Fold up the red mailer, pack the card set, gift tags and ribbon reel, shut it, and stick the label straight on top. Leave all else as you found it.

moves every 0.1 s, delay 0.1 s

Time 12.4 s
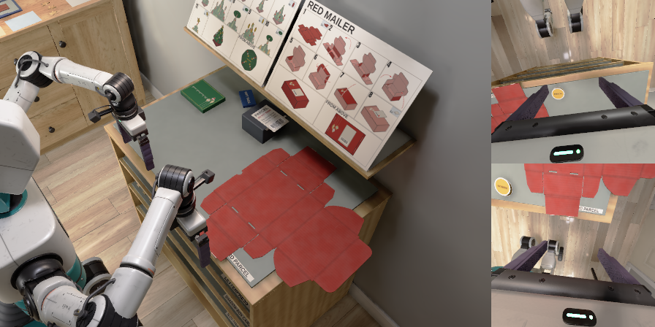C551 R462749385500600500562500422128e438690315 L416757467500600500438500578128e349701499

hold
B500500503
B500500510
B500500519
B500500528
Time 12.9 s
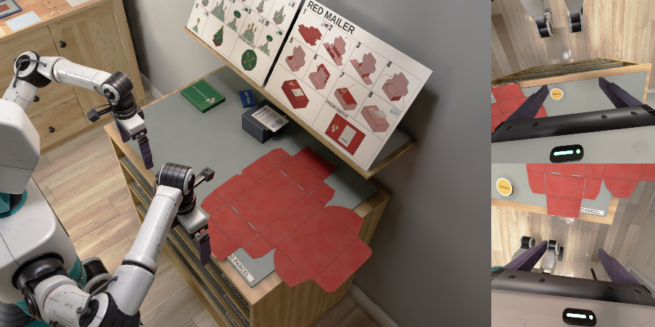C551 R462749388500600500564500423128e439690316 L414757469500600500436500577128e347701499

R500500501 B500500538
L499500501 B500500546
B500500554
B500500561
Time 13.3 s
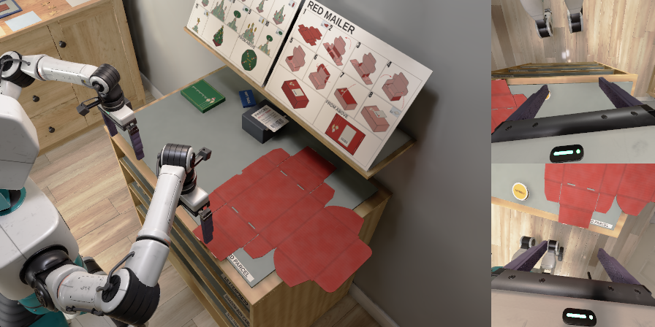C551 R461749403500600500573500431128e447690327 L403757477500600500427500569128e335701500

R500500501 B500500566
B500500571
B500500575
B500500578
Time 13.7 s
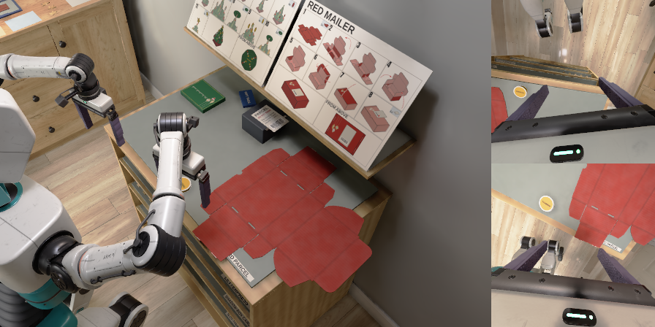C551 R455749428500600500586500448128e456690350 L383757489500600500414500552128e312701496

L499500500 B500500579
B500500579
B500500578
B500500577
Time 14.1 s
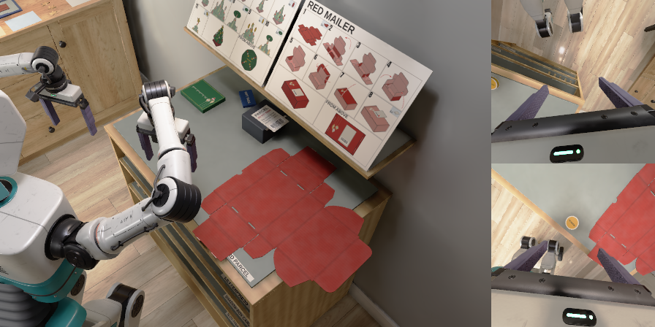C551 R440749458500600500596500473128e462690387 L353757496500600500404500527128e280701483

B500500574
B500500569
B500500563
L501500500 B500500557
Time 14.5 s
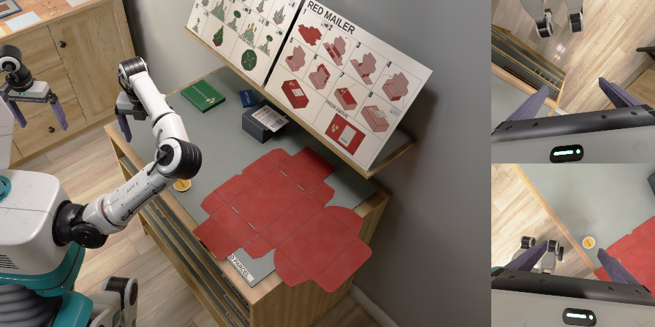C551 R424749476500600500600500492128e460690407 L332757497500600500400500508128e265701471

B500500550
B500500542
R500500499 B500500534
R501500499 B500500525
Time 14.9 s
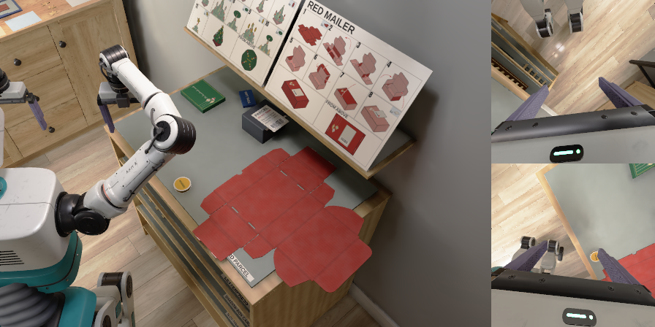C551 R410749487500600500600500507128e456690426 L316757494500600500400500493128e253701458

L501500500 B500500515
hold
B494500497
B485500489
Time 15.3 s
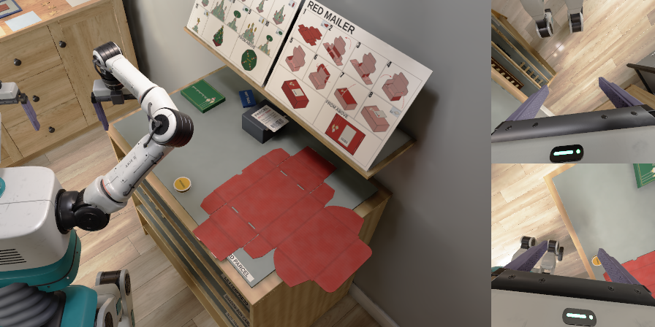C551 R407749489500600500599500511128e454690431 L313757493500600500401500489128e250701454

R501499498 B474500481
B464501474
L501499499 B454502468
L501499499 B447502463
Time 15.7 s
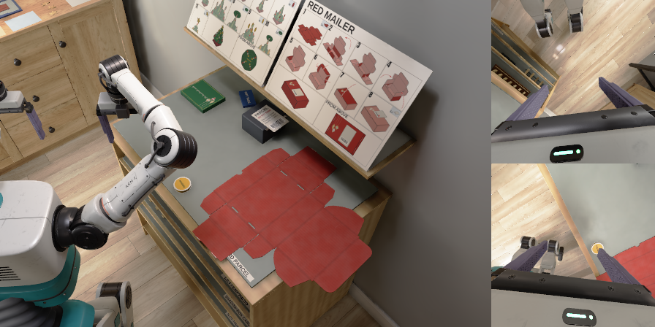C551 R415749472500600500600500504128e457690415 L321757482500600500400500496128e254701448

B441502459
R501500499 B438502455
L500500500 B435503453
B434503453
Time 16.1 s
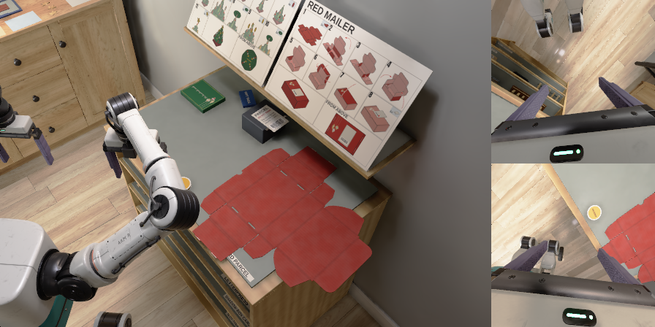C551 R426749435500600500600500491128e461690374 L335757457500600500400500509128e264701433

B436503454
B439503456
B444502459
B450502464
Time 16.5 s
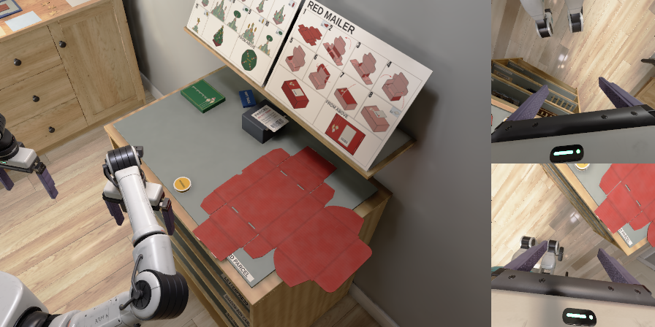C551 R433749394500600500597500477128e459690329 L346757429500600500403500523128e273701415

R500500501 B458501470
B467501476
B477500483
R499501502 L499501501 B487500491
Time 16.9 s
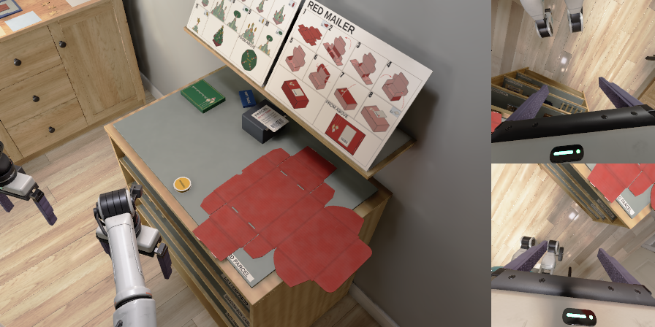C551 R435749368500600501595500469128e454690298 L351757411500600500405500531128e277701402

B497500495
B504500489
B509500476
R502500499 L502500500 B512499463
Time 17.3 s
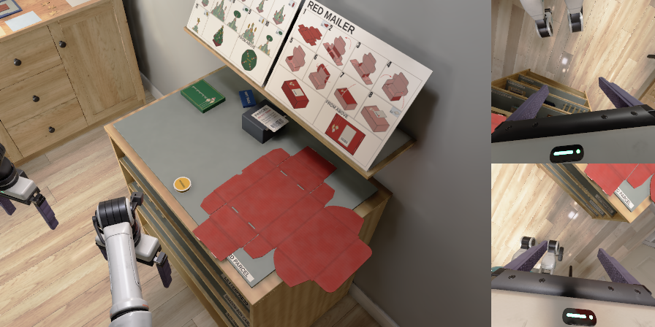C551 R436749365500600500594500466128e453690292 L353757410500600500406500534128e278701401

B515499451
B518499442
B521499434
B523499429
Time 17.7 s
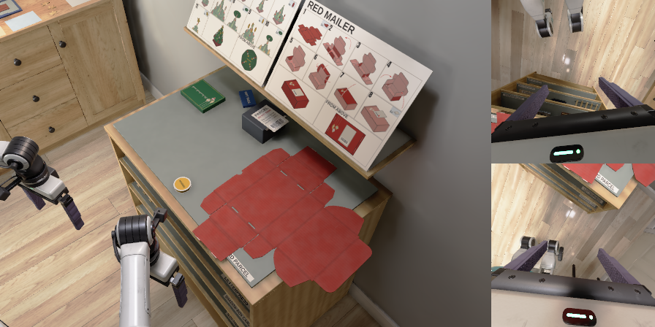C551 R448749354500600500587500451128e453690281 L374757412500600500413500549128e296701414

R500500499 B524498426
R500500499 B523498426
B523498429
B521499434
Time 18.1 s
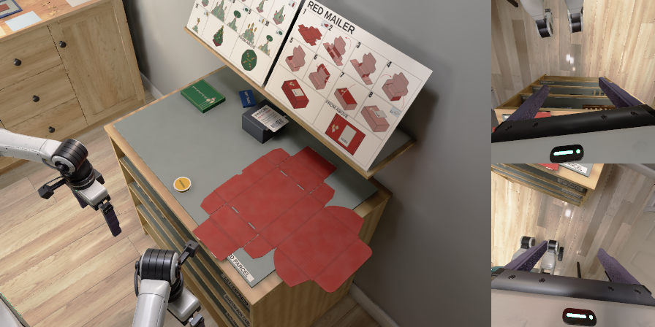C551 R461749335500600500574500433128e450690264 L402757409500600500426500567128e327701428

L500500500 B519499440
B516499449
B513499460
R500500501 B509500472
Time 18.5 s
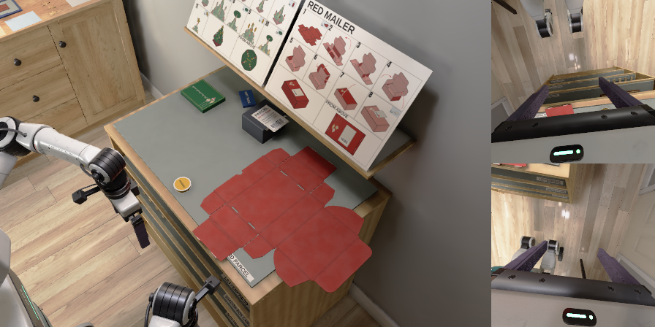C551 R469749320500600500561500421128e444690250 L423757402500600500439500579128e354701435

B505500485
R499499502 L499500501
L499500501
R500500500
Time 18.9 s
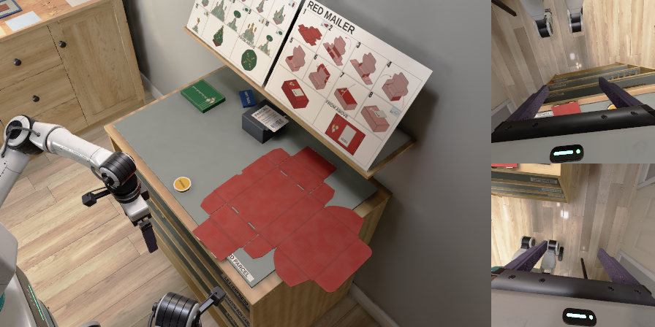C551 R470749317500600500558500419128e442690247 L427757400500600500442500581128e362701436

hold
hold
hold
R486507497503506506460 L510506509501491495460
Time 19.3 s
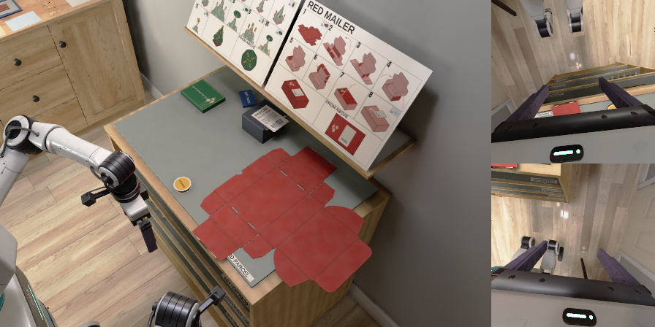C551 R470749316500600500558500419128e442690247 L427757400500600500442500581128e362701436

R469514495506514514460 L521513518501481489460
R454519497510522522460 L532518525500471482460
R443522501513529529500 L539519529498464477500
R443518510513533533500 L540514527495462474500
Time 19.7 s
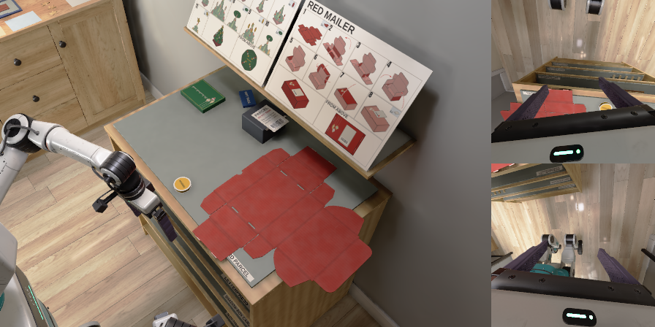C551 R455755315478596515533522408122e443698238 L438764409519598504419514557120e359703439

R449512519512534534460 L539507521491462473460e484505511
R459505527510534535460 L536500517487463474478
R469501531508533536469 L534495514484464475500
R479499535504532537500 L534494514481465476500
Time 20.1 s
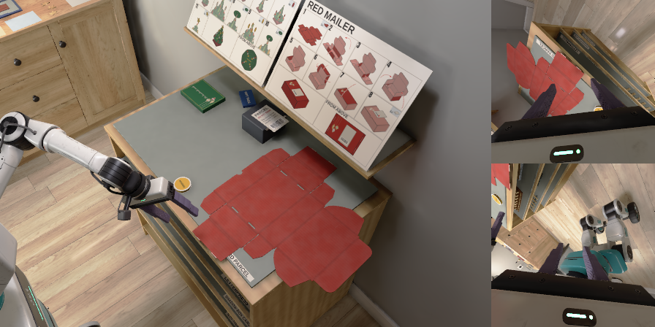C551 R434760325450571550468539414041e443727223 L455766418551585510414552501086e353706444

R487498539502532539500 L534494515479465478500
R496499541500532540500 L534495518477464480500
R504501541498530540500e492519498 L535499519475464481500
R510505537496526536500 L533503519477467484500
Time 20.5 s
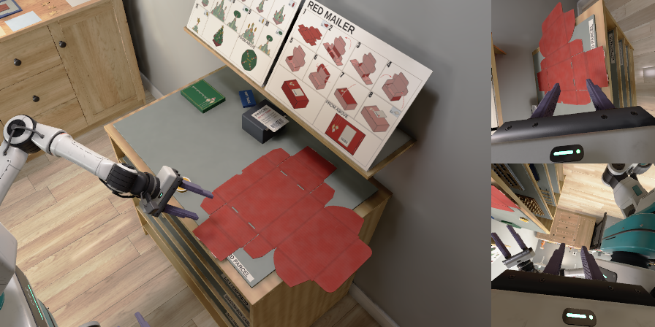C551 R429759342449538577418505443040e440754222 L470764425569570518449564443066e354711445

R514509533495523532500 L529507519480470488500
R516512531495521529500e507489502 L526509517481472491500
R518515528495520526500e508499507 L524510514483474493500
R520517526495519525500 L521511512484476494500
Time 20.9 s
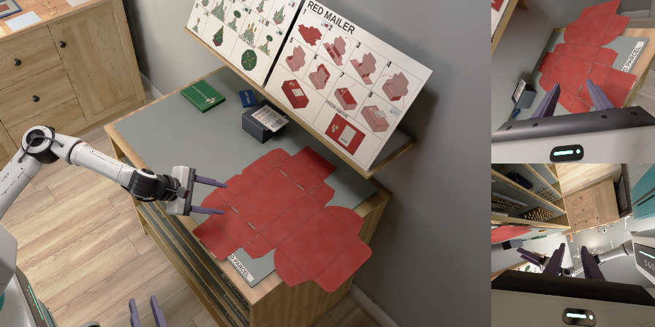C551 R435763356463522590413459474040e441751222 L482767433570566528493546411066e364717442

R520519525495518524500 L520511511485477495500
R518517520496515520500 L515510508488480496500
R516515514497512515500 L509508502491485498500
R514514511497510512500 L506506500492487499500
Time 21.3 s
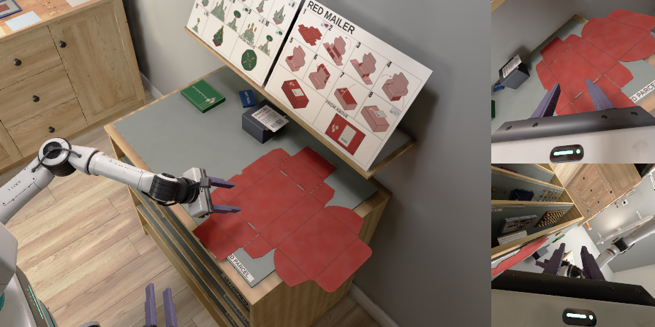C551 R442770366478517596428430496040e444757227 L490772437563568536525526407066e375722436

R513514511498509511500 L506506501493488499500
R513514510498510511500 L507507501493489498500
R512513510498510511500 L506507500493488498500
R511512510499509511500 L505507499493489499500
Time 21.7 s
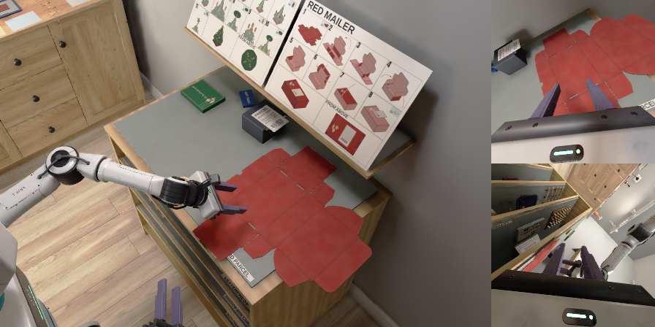C551 R448776371490517598442419508040e447759230 L493775437558572539542515411066e381725430

R509510508500507509500e514483511 L504505498495492500500
R508508505500506507500e513479509 L502504499497494500500e506499491
R509508503500506506500e509486506 L501503498498495500500
R508509503500506506500e507493507 L501503498497496500500
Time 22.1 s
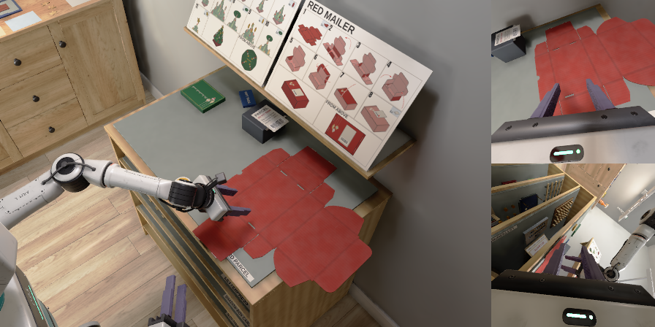C551 R452780375498515599454412513040e453753234 L494777436553574541553508416066e385726425

R508509503500506506500e505499507 L501504498497496500500
R508509504501505506500e505501507 L501504499497495500500
R508509504501505506500e504504508 L501504497497495500500
R508508504501506506500e503505506 L501505498498496500500
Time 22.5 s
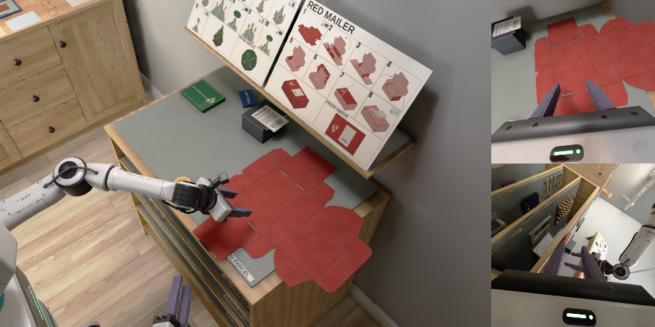C551 R455784376505514599463408515040e456752237 L495779435550576541559505419066e387727423

R507507504501506506500e503505505 L501505498498496500500
R507508505501505506500 L501504498497495500500
R508508504501505506500 L502504498497495500500
R509509505502507507500 L502505499498496500500
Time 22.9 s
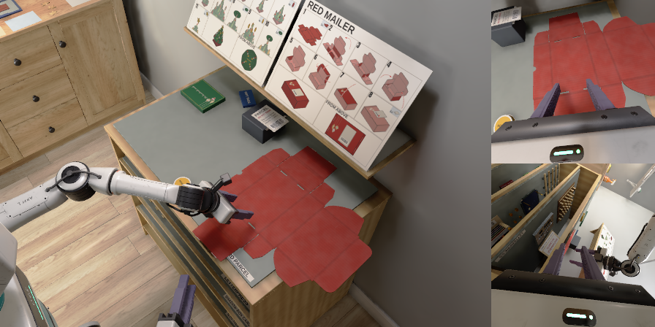C551 R459788378513513598475405516040e457755241 L495781434547578541565501424066e390728419

R518514509509513514500 L503514501499498500500
R525518512517519520500 L505522504499499500500
R520517511514515515500 L506523505
R510512509507506506500 L504516503
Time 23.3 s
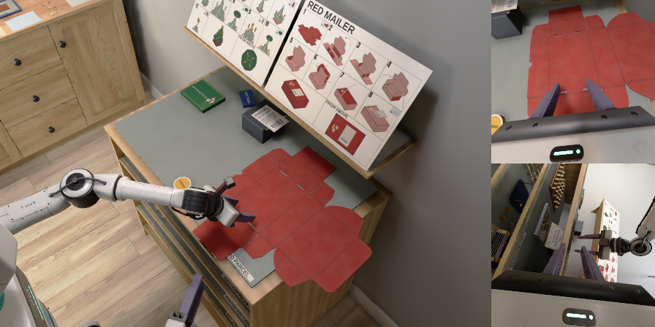C551 R467794382530502595498400503040e457766247 L497788435545579541567500426066e391731417

R504506505 L501508502
R501502502 L500503501
hold
hold
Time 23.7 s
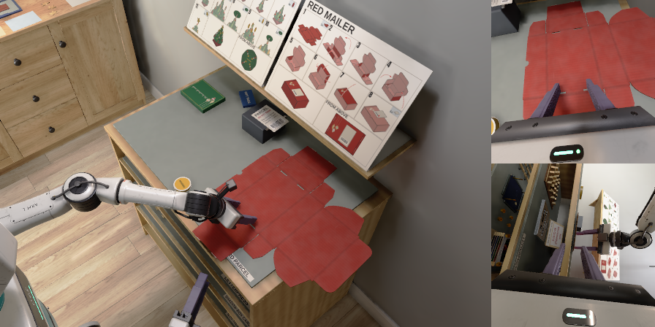C551 R468796384533500595500400500040e457771250 L498791436546579541567500426066e392734416

L500503500
L500507499
L501509499
L500508499
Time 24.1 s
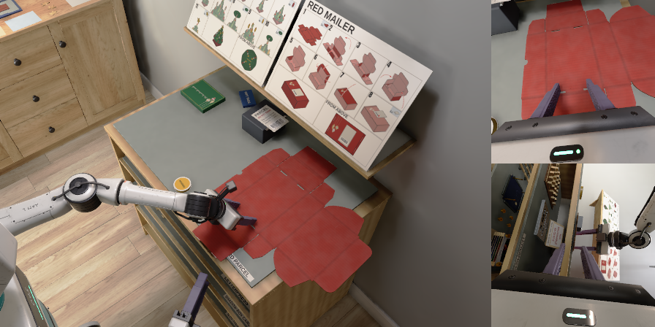C551 R468796384533500595500400500040e457771250 L498792436546579541567500426066e392735416

L498509497
L494509493
L485509487499501501500
L478507483
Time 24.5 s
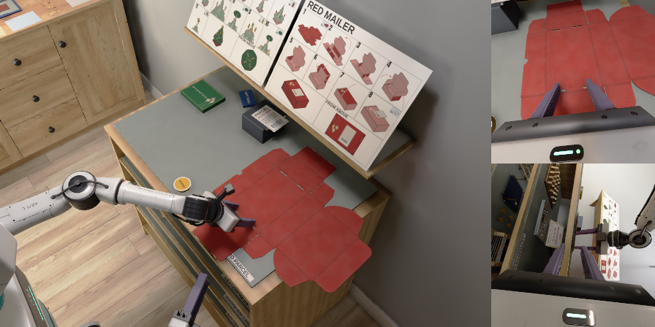C551 R468796384533500595500400500040e457771251 L496793435547578542567500426066e391735417

L474508480499502502500
L474508480
L473509480498502502500
L473509480
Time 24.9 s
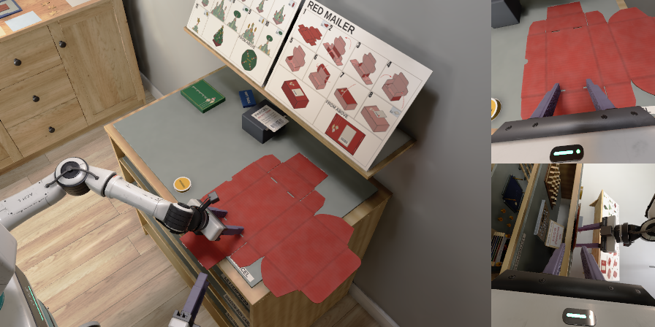C551 R468796384532500595500400500040e457771250 L486793427549577541565499424066e385731426

L473508480499502504500
L473509480
L473508480498501503500
L474508481499502503500
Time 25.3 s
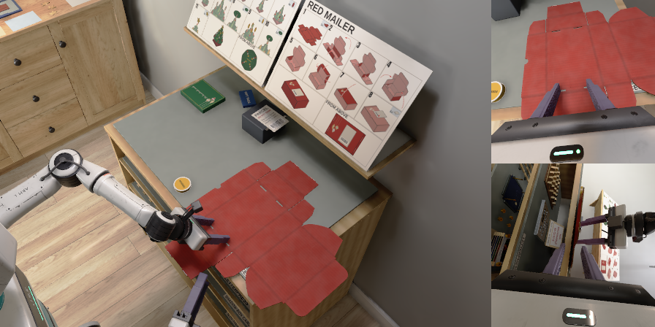C551 R468796384533500595500400500040e457771250 L476793420549577540564499423066e380729432

L482509487
hold
hold
hold
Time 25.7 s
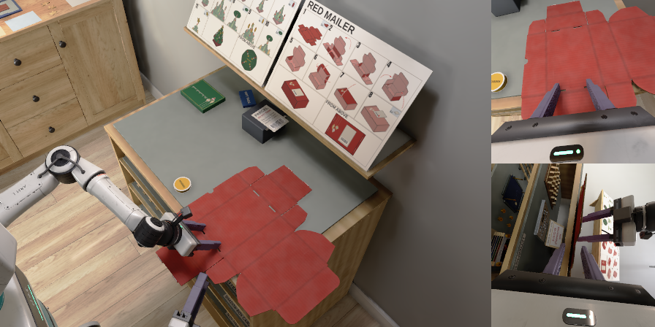C551 R468796384533500595500400500040e457771250 L471793416550577539563499422066e378728434

hold
hold
L496501497499500502473
L493494496498500502500e497491501
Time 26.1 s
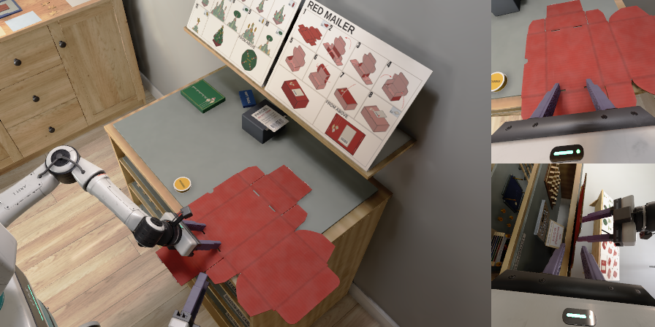C551 R468796384533500595500400500040e457771250 L471793416550577539563499422066e378728434

L490484498495501499500
L486478502491501494500
L477484509483501487500e448500539
L469491515475500480500e423509548
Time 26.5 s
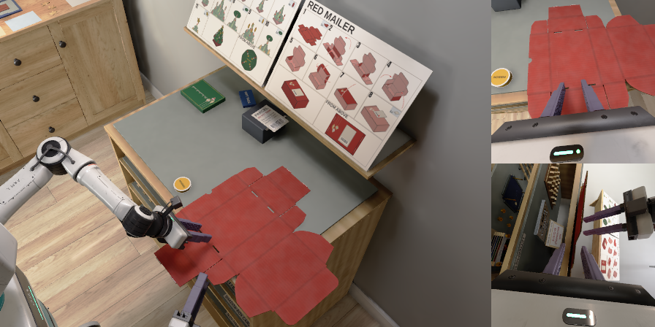C551 R468796384533500595500400500040e457771250 L465786416555578530562487422039e372725439

L465494517470500477500e409512542
L463495517469501476500e402512529
L462495517467502475500e401521515
L462497517466502475500
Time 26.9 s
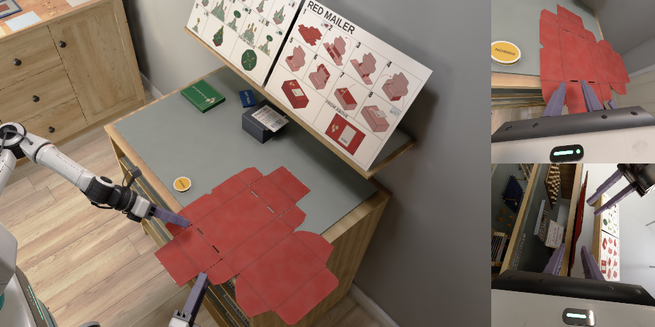C551 R468796384532500595500400500040e457771250 L448783425582556493544429444039e324732457

R500501500 L467505517467501475500
L475516514469501476500
L483523511473501478500
L493524506478501482500
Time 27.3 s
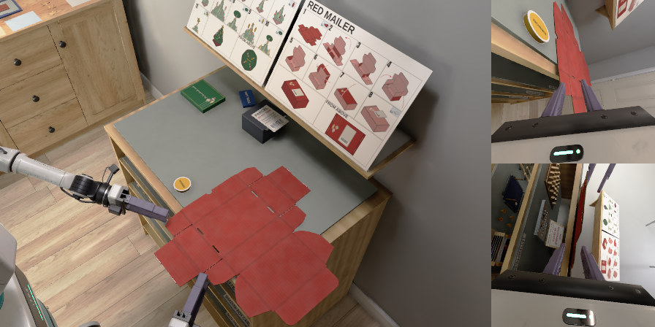C551 R468796384533500595500400500040e457771250 L437788430595521475517403480039e305743455

L505519501484500487500
L517510496491500493500
L522503494497500497500e526508503
L520499495e519504502
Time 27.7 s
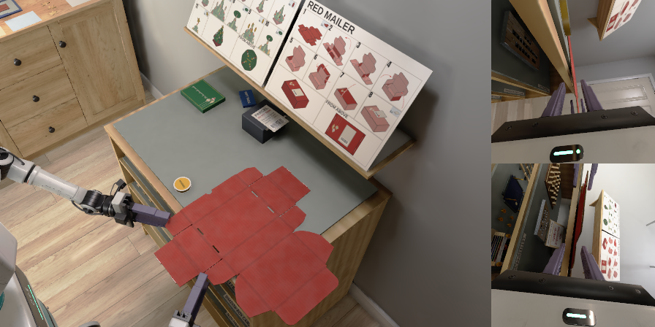C551 R468796384533500595500400500040e457771250 L440795430596500473500400500039e311753455

L514499497
hold
L501501499
hold
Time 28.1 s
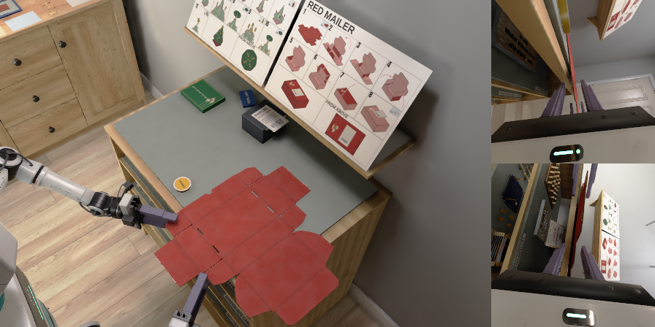C551 R468796384533500595500400500040e457771250 L445795429596500473500400500039e317754456

hold
L499500500500500500460
L499500499
hold
hold
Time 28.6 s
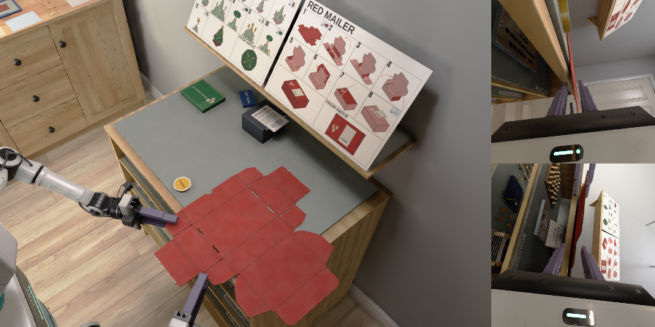C551 R468796384533500595500400500040e457771250 L445795429596500473500400500016e317755456

L499500500
L499501499
L499501499
L497501499
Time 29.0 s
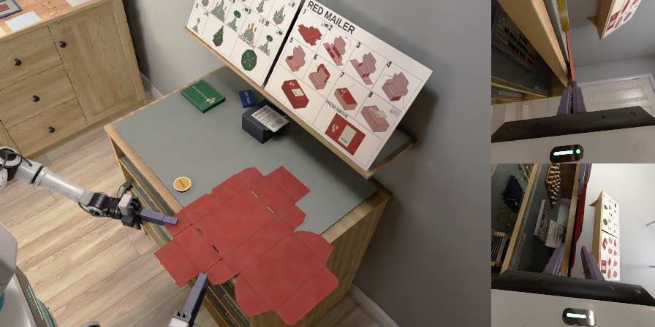C551 R468796384533500595500400500040e457771250 L444795428596500473500400500002e317755456

L488501497
L479501496
L474501495
L474501495
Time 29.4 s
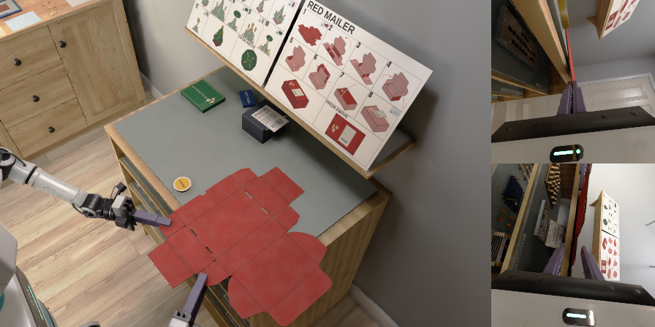C551 R468796384533500595500400500040e457771250 L437795427596500473500400500002e310753455

L474501495500501500500
L476500495502501502500
L487495496512501510500
L498491497522500518500
